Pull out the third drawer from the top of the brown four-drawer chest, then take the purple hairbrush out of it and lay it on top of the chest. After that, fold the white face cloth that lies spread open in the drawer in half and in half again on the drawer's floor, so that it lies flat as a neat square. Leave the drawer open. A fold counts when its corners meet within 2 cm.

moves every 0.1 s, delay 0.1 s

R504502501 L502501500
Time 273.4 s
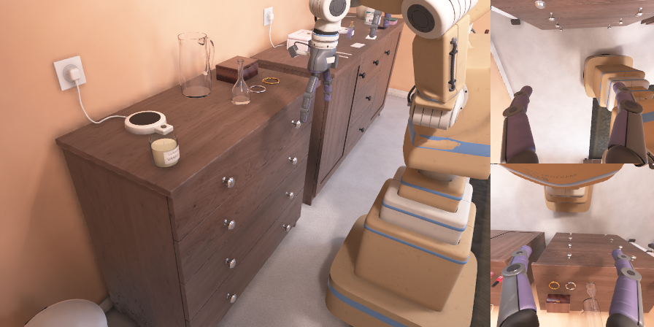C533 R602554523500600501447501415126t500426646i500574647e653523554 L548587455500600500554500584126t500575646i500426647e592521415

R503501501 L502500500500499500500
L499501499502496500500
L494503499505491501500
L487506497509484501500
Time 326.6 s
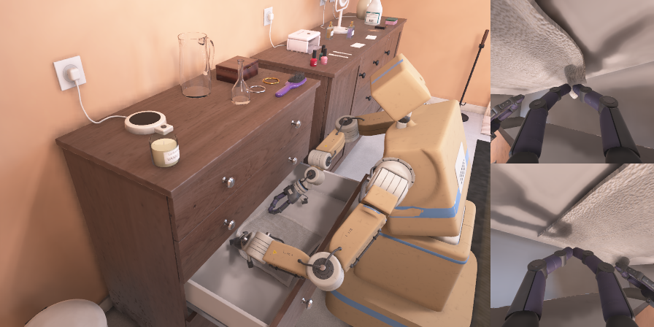C533 R532742537429570493511501401000t500494646i500507648e614668584 L499742494478563574404500472001t500509647i500491649e562688411

hold
hold
hold
R501500502
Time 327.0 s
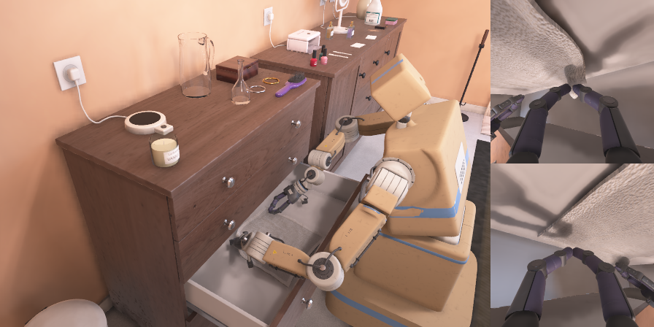C533 R532742537429570493511501401000t500494646i500507647e614668584 L499742494478563574404500472001t500509647i500491649e562688411

R501501504t500499499i500499498
R500502507t500488500i500510500
R499502508t500482500i500520500
R498502509t500480500i500520500
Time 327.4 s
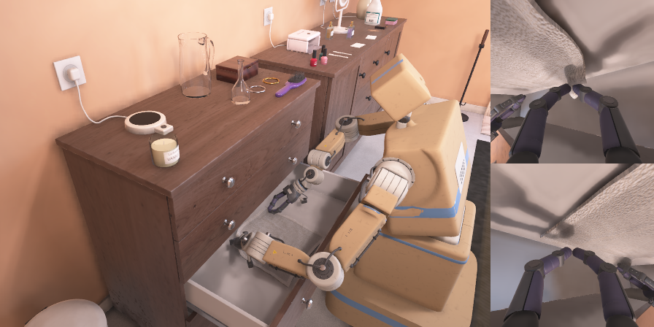C533 R531743539429570493511501401006t500488646i500510647e614668585 L499742494478563574404500472001t500509647i500491649e562688411

R498503509500499500500
R498504508
R499505507
R500506504
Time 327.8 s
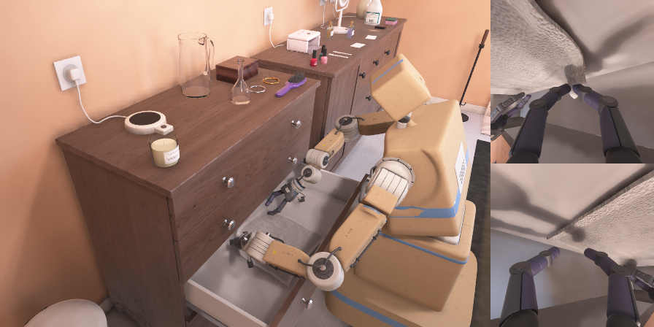C533 R529744543429570492511501401040t500471646i500528647e615669586 L499742494478563574404500472001t500509647i500491649e562688411

R501507502t500501500i500499500
R501508501i500499500
R501507500
R501506500
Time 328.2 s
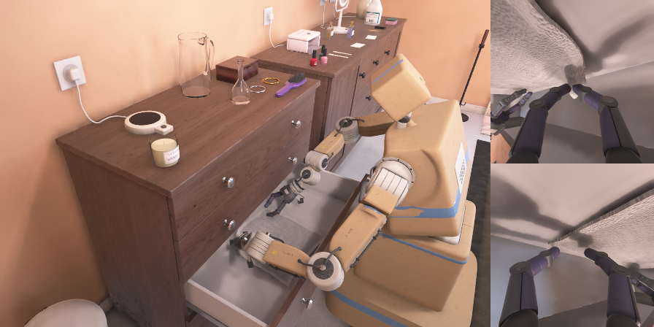C533 R529747543429570492511501401039t500472646i500527647e615671585 L499742494478563574404500472001t500509647i500491649e562688411

R502504500
R502502500
hold
hold
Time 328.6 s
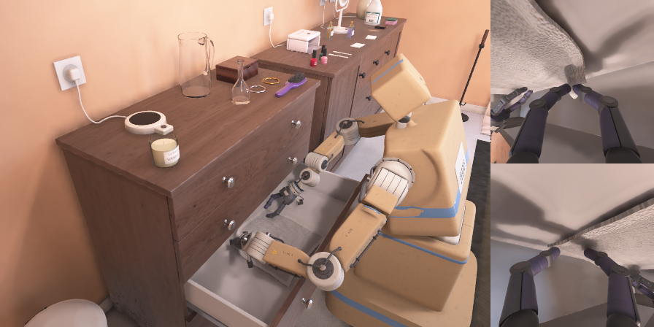C533 R528748543429570492512501401038t500472646i500527646e615672584 L499742494478563574404500472001t500509647i500491649e562688411

R502501500t500505500i500496500
R502501499
R503501498i500496500
R503501498t500505500i500496500
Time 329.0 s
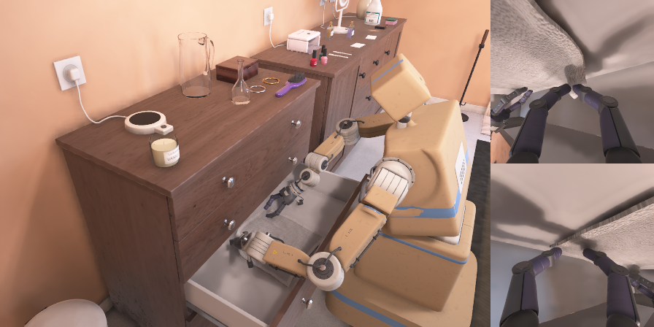C533 R528748543429570492511501401032t500476646i500524646e615672584 L499742494478563574404500472001t500509647i500491649e562688411

R503501497t500505500i500496500
R503501497t500505500i500496500
R503501497t500505500i500496500
Rt500505500i500496500
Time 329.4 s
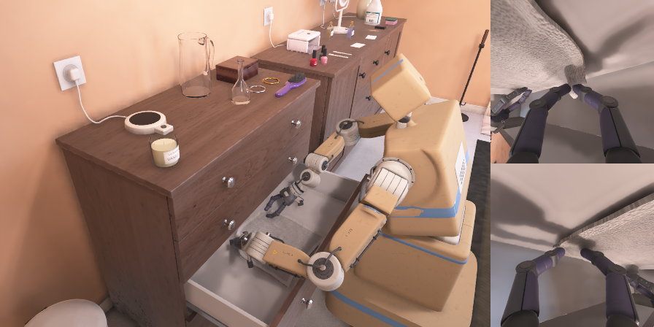C533 R529748541429570492511501401022t500481646i500520646e615672583 L499742494478563574404500472001t500509647i500491649e562688411

R503501498t500505500i500496500
R503501497t500505500i500496500
R503501497t500505500i500496500
R503501497t500505500i500496501
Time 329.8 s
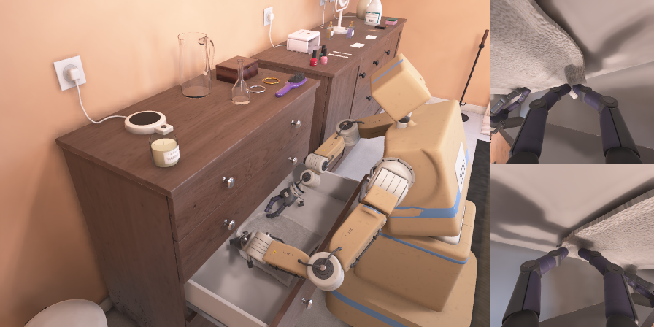C533 R529748540429570492511501401013t500487646i500516646e615672582 L499742494478563574404500472001t500509647i500491649e562688411

Rt500505500i500496501
R503501498t500505500i500496500
R503501497t500506500i500495500
R503501497t500506500i500494500
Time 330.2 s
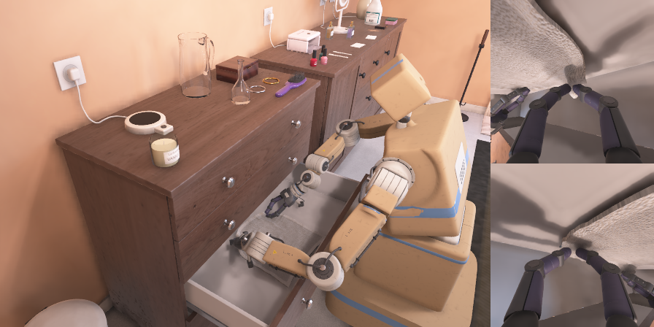C533 R529748539429570492511501401004t500492647i500512647e615672582 L499742494478563574404500472001t500509647i500491649e562688411

R503501497t500506500
Rt500506499i500494499
R502502498i500493499
Rt500503499i500493499
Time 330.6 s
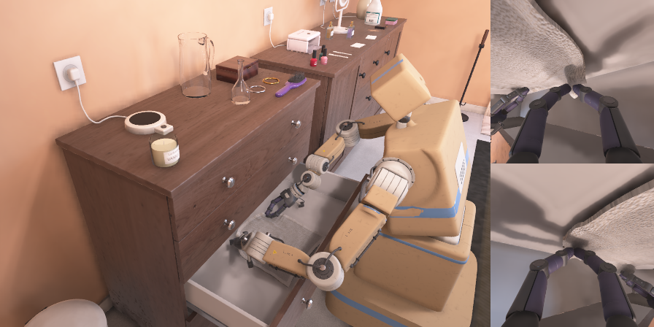C533 R529748539429570492511501401000t500496647i500508647e615672581 L499742494478563574404500472001t500509647i500491649e562688411

hold
Ri500493499
R503502500t500506498i500493497
R503501500t500509496i500488495
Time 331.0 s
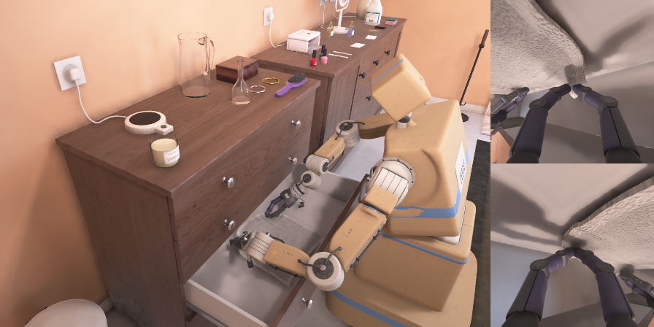C533 R529748538429570492511501401000t500495647i500507648e615672581 L499742494478563574404500472001t500509647i500491649e562688411

R503499500t500512495i500485493
R504496499
R505490498
R506486497e498494499
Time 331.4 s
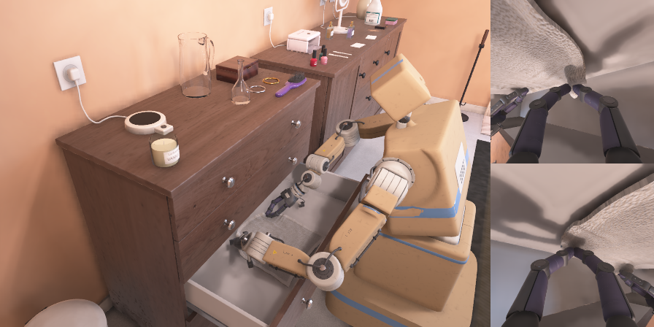C533 R530747538429570492511501401000t500496647i500507648e615671582 L499742494478563574404500472001t500509647i500491649e562688411

R506486496
R506490496
R505495498
Rt500499499i500497499 L502499499
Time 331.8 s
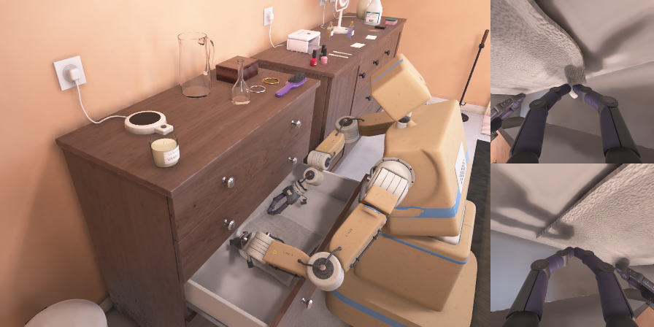C533 R531742537429570492512501401000t500496647i500507648e614668583 L499742494478563574404500472001t500509647i500491649e562688411

hold
Ri500496498
hold
Rt500503499i500495498
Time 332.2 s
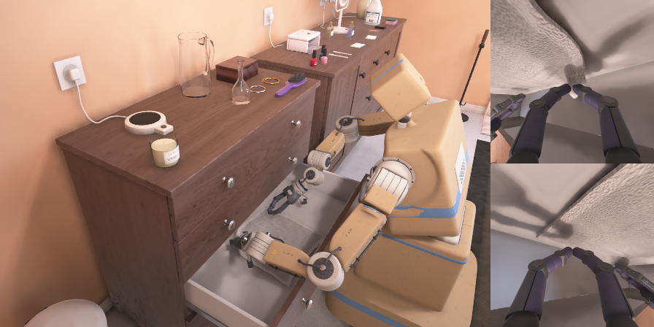C533 R531742537429570492511501401000t500493647i500507648e614668583 L499742494478563574404500472001t500509647i500491649e562688411

Rt500503498i500495498
hold
hold
Rt500504498i500493497
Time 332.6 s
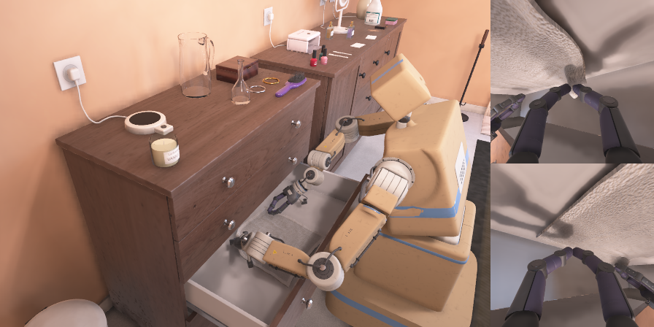C533 R531742537429570492511501401000t500494646i500507648e614668583 L499742494478563574404500472001t500509647i500491649e562688411

hold
Rt500505498
Ri500493497
Rt500504498
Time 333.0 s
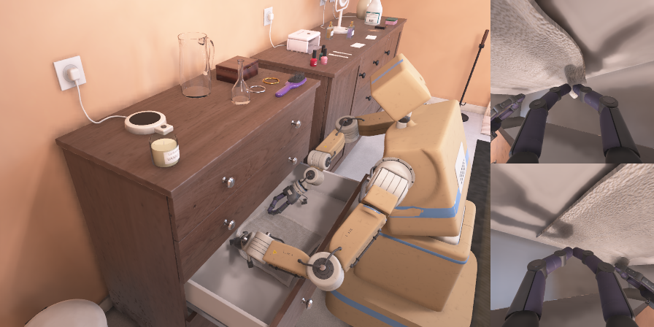C533 R531742537429570492511501401000t500494646i500507648e614668583 L499742494478563574404500472001t500509647i500491649e562688411

Ri500494497
hold
Ri500494497
hold
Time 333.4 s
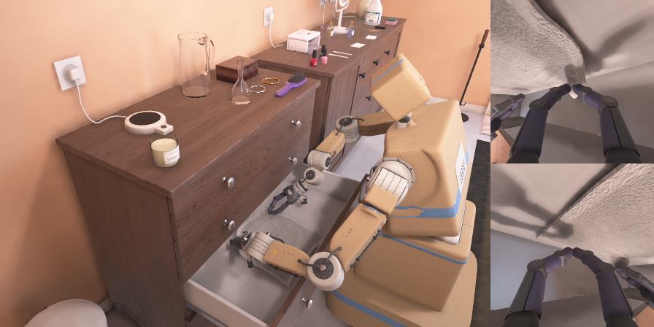C533 R531742537429570492511501401000t500494646i500507647e614668583 L499742494478563574404500472001t500509647i500491649e562688411

R502500501t500497500i500500499
R501500502499498501500t500484500i500514500
R500501505499496501500t500476500i500524500
R499501508499494502500t500478500i500524500
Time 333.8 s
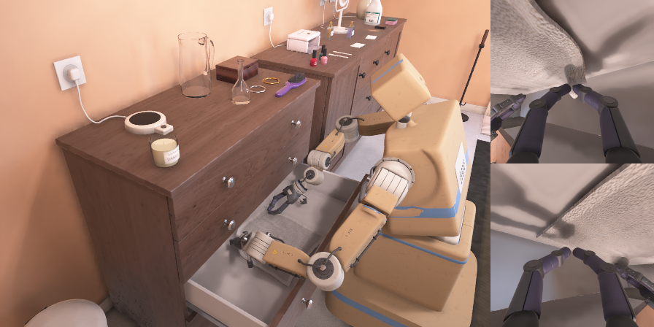C533 R531743537429570490514500401019t500480646i500516647e614668585 L499742494478563574404500472001t500509647i500491649e562688411

R498501511498492503500
R497501513497490503500
R496501514497489503500i500502500
R496501513498489503500
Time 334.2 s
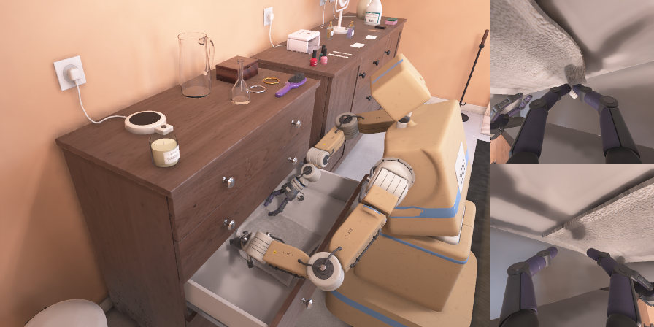C533 R529743542429567479527498404048t500468646i500532647e616668592 L499742494478563574404500472001t500509647i500491649e562688411

R497502511498491503500t500501500i500499500
R499503508498492503500
R500505505
R500506505499497501500
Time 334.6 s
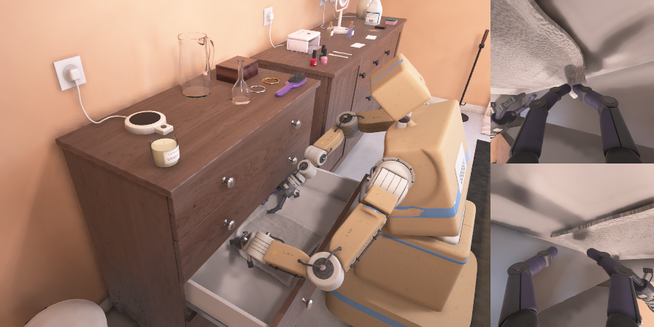C533 R527744545429564469537497407046t500468646i500531647e618669595 L499742494478563574404500472001t500509647i500491649e562688411

R500507502
R501509501
R501508499
R501506500
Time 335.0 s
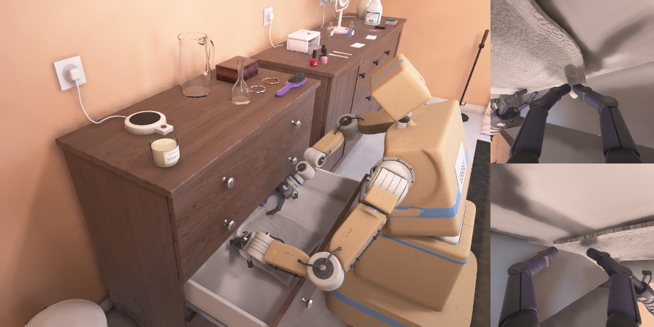C533 R526748546430563468538496408046t500469646i500531647e618672593 L499742494478563574404500472001t500509647i500491649e562688411

hold
hold
R503502500501501500500
R503502500502501501500
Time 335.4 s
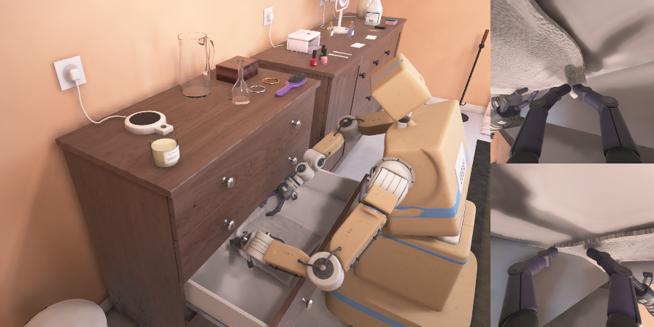C533 R526749546429563468538496408046t500469646i500531647e618672593 L499742494478563574404500472001t500509647i500491649e562688411

Rt500499500
R503502500
R503502500
hold
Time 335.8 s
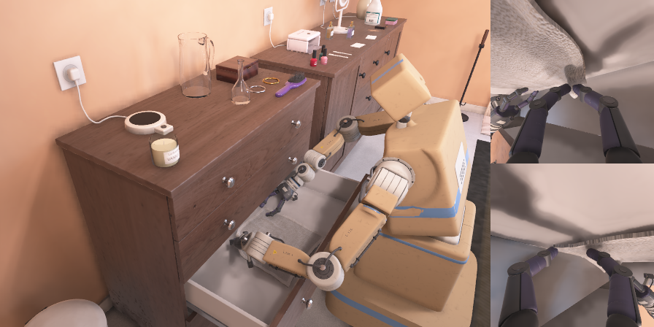C533 R526749546428563470538498407046t500469646i500531647e618673593 L499742494478563574404500472001t500509647i500491649e562688411

Rt500505500i500495500
R503502499
R504502498
Rt500505500i500495500
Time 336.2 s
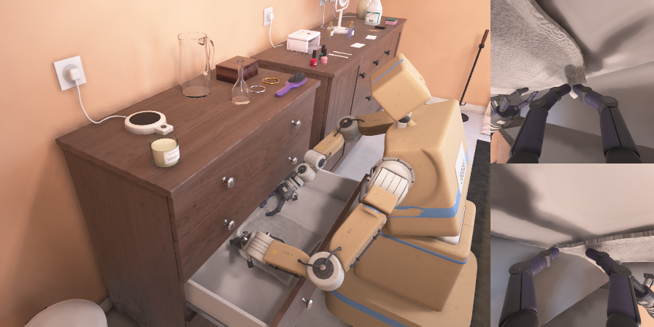C533 R526749545428563470538498407040t500472646i500528647e618673592 L499742494478563574404500472001t500509647i500491649e562688411

R504502498t500505500i500495500
R504502497t500505500i500495500
R504502497t500506500i500495500
R504502497t500506500i500495500
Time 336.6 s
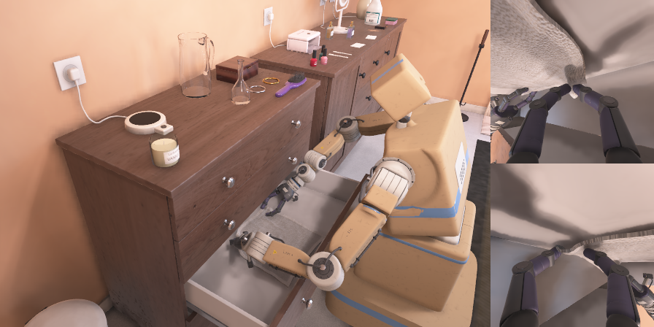C533 R526749544428563470537498407033t500476646i500525647e618673592 L499742494478563574404500472001t500509647i500491649e562688411

R504502497t500506500i500495500
R504502497t500506500i500494500
R504502497t500506500i500495500
R504502497t500507499i500494500
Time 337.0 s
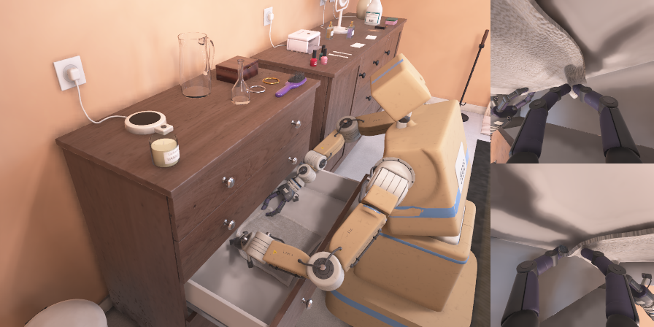C533 R527749543428563470538498407022t500482647i500520647e618673592 L499742494478563574404500472001t500509647i500491649e562688411

R504502497t500507499i500494500
Rt500507500i500494500
R503502498t500505500i500494500
R503502498t500505500i500494500
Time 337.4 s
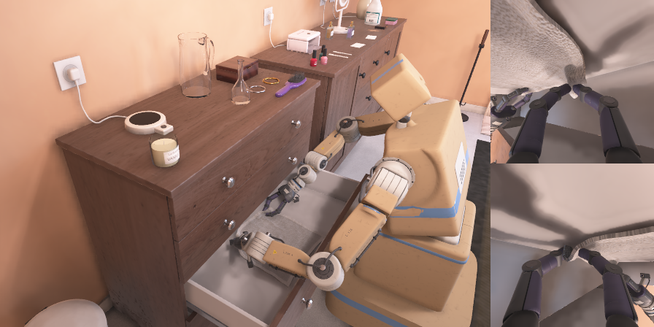C533 R527749542428563470538498407010t500489647i500515647e618673592 L499742494478563574404500472001t500509647i500491649e562688411

R504502498t500506500i500494500
R504502498t500506500i500494500
Rt500507499i500494499
R504503497i500497499
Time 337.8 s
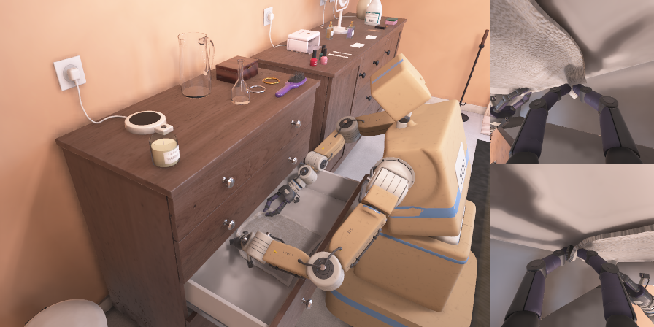C533 R528748542428563470537498407004t500492648i500512648e618673592 L499742494478563574404500472001t500509647i500491649e562688411

R504503497t500508497i500492497
Rt500511495i500487495
R504503498500499499500t500512495i500485494
Rt500511495
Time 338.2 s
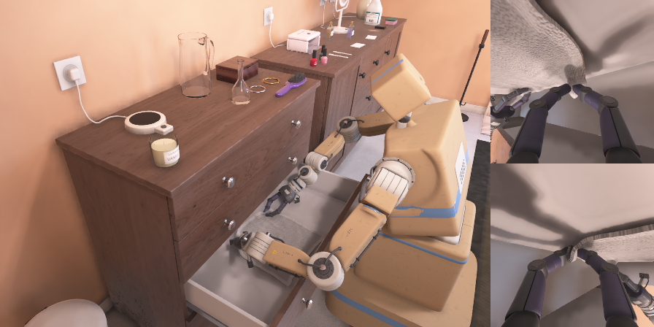C533 R528749541428563470538498407003t500493647i500512647e618673591 L499742494478563574404500472001t500509647i500491649e562688411

R503502499
R504500498
R505496498
R506491497e497496497
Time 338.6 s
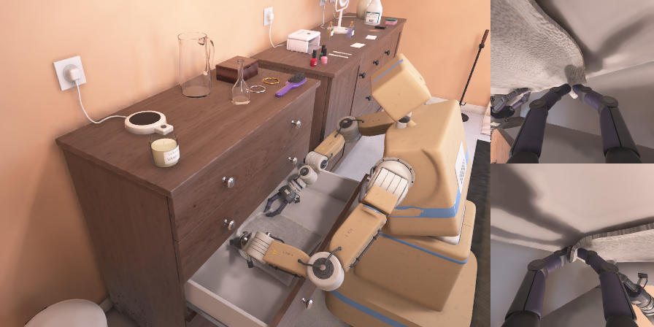C533 R529748541429563469538498408003t500493647i500512647e618673592 L499742494478563574404500472001t500509647i500491649e562688411

R506486496t500510496i500487495
R506486495t500507497i500491497
R506490497i500492497
R505494497
